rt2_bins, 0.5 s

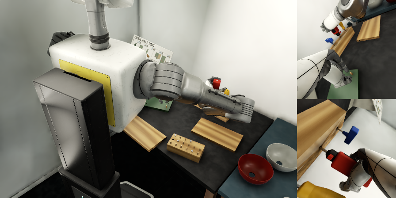R 759 -305 924, 76 -64 -10, 65 76 2, 52, tips 13 17 134, 25 85 135, 6 85 135, -11 86 131. L 562 -15 822, 0 0 -100, -64 77 0, 5, tips 16 -35 134, 17 -66 135, 7 -47 80, -11 -43 71. Base. Camera -492 -500 1736, 69 39 -61, 50 -87 0

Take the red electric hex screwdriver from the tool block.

0 128 128 128 128 128 128 164 129 132 128 128 122 128 128 121 128 128 122 128 128 128 128 128 128 128 242 128 128 128 128 128 128 128 128 128 128 128 128 128 128 128
